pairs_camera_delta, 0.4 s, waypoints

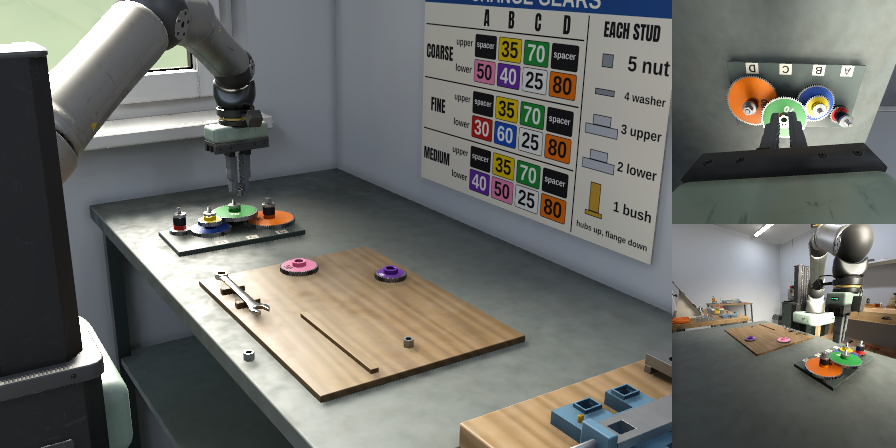R -184 -71 1522, 1 95 31, -83 18 -53, 12. Base. Camera 506, -1 -95 -32

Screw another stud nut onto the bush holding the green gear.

position x=-13 y=-1 z=+23 rotation rx=+0.3 ry=-4.6 rz=-1.6 grip=-12
